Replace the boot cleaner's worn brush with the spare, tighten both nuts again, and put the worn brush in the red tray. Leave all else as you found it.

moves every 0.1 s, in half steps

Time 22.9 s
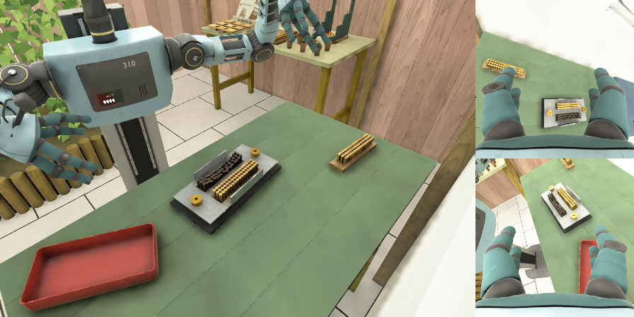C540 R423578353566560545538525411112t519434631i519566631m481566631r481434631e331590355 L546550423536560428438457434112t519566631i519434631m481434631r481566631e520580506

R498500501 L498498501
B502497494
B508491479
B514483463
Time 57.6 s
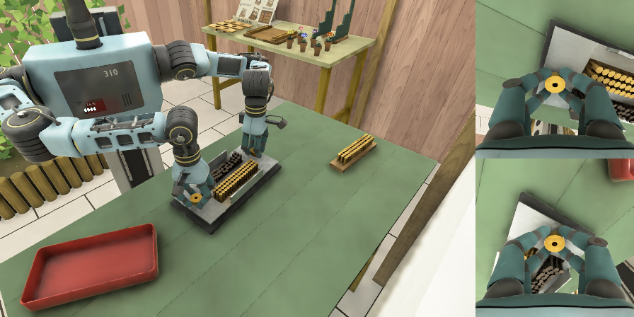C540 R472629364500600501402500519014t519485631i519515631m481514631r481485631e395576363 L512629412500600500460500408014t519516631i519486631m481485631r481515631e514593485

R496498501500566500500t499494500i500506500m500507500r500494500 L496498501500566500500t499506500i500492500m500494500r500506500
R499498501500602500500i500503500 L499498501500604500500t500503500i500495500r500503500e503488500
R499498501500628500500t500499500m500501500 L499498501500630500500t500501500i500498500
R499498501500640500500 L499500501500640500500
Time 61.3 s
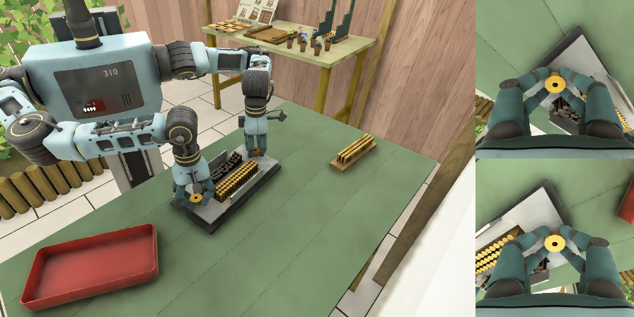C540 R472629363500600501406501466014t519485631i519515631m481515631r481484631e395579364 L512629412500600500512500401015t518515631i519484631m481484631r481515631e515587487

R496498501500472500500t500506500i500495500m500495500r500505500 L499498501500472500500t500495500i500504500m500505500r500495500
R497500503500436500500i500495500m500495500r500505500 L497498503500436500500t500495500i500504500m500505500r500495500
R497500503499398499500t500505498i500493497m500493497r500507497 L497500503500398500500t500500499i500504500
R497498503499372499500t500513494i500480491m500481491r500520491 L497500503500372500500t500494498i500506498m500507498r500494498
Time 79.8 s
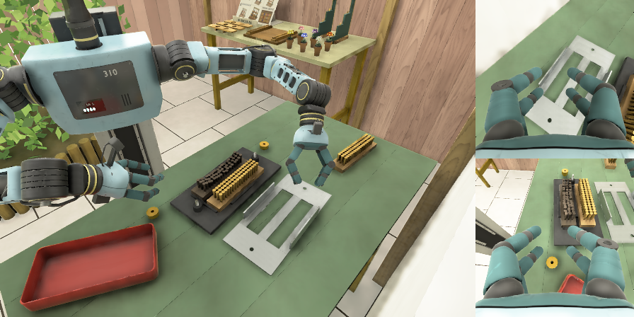C540 R447610363552560561576500435038t519473631i519527631m481527631r481473631e345596347 L544617366491568427400497509037t519526631i519473631m481473631r481527631e520584477

R525502521 L546498529501450501500
R527502524501500499500 L544498527501452501500
R527502524 L543498529501452501500
R530502524 L540498529503452500500
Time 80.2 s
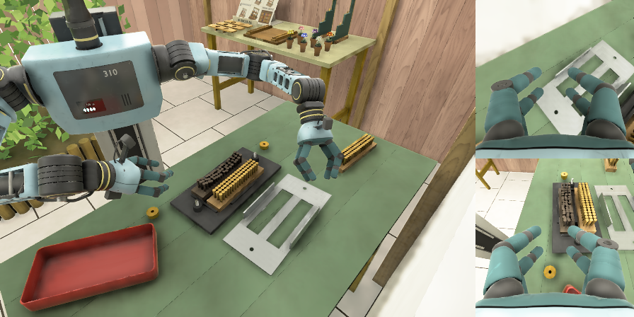C540 R452611367552559562576500435038t519473631i519527631m481527631r481473631e349596347 L552617371511569428402496481038t519527631i519473631m481474631r481526631e517589481

R530502524501500499500 L541498530500450500500
R532500525 L538496530500452500500
R529502525501500499500 L538498530501452501500
R530502527 L538496530501452501500
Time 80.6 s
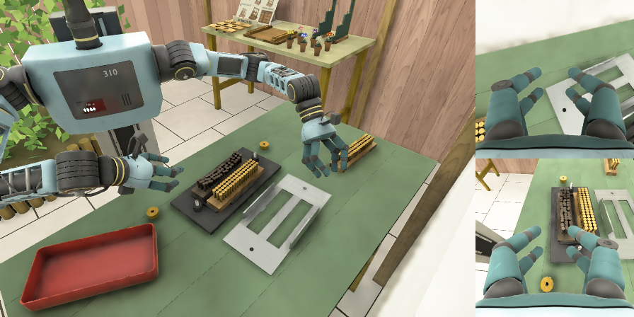C540 R457611371552559562577500436038t519473631i519527631m481527631r481473631e354597348 L560617376530569434411495455038t519527631i519473631m481474631r481526631e516592483

R529502525500500497500 L537498531503450500500
R532502525502500496500 L534498531503450500500
R532502525e528498504 L533498532501452501500
R532502525 L533498532501452501500e507486493
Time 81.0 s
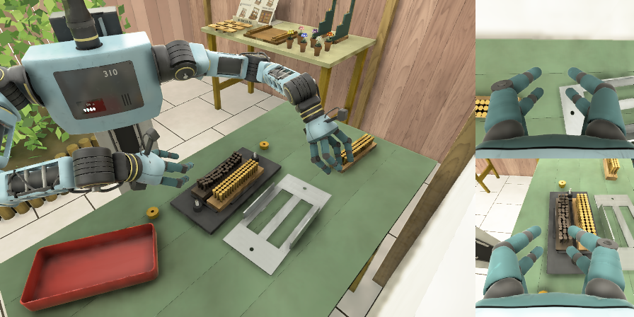C540 R463612375553557563577500436038t519473631i519527631m481527631r481473631e359597349 L566617381546570446427495432038t519527631i519473631m481474631r481526631e516592483

R530502524501500499500 L533498532501452501500e509482492
R529502525 L531498534503452500500e512476489
R529502525501500499500 L530496535503452500500e512476486
R529502525 L530496535501452501500e513472485
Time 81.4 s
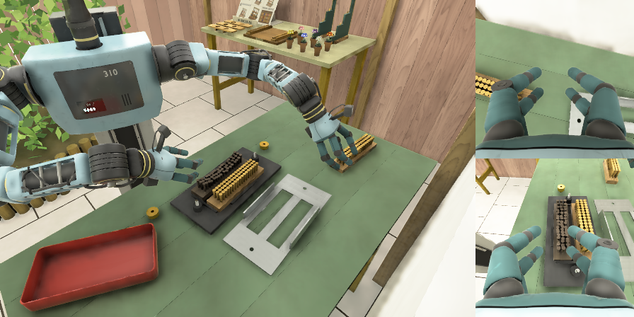C540 R468612379553557563577500436038t519473631i519527631m481527631r481473631e364597350 L572617387558571461449495414038t519527631i519473631m481474631r481526631e517589481

R530502527501500499500 L530496535501452501500
R529502525 L528498537501450501500
R529500522 L528498537503452500500
R526500522500500497500 L527498538503452500500
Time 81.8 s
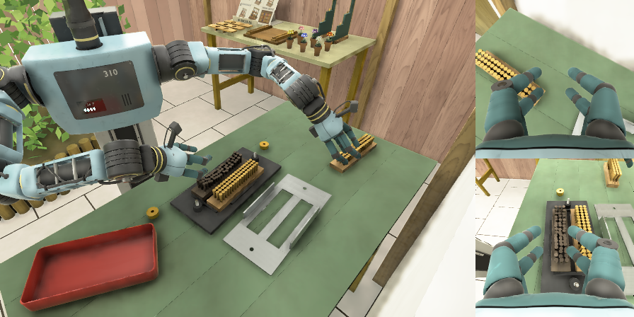C540 R474613383553556564577500436038t519473631i519527631m481527631r481473631e369597351 L578617393566572479475496403038t519527631i519473631m481474631r481526631e519584479

R525500521 L527498538501452501500
R522500521 L524498538501454501500e512460472
R519502518501502499500 L522496539501456501500e508478473
R516502515e512504508 L522496539503458500500e505520471
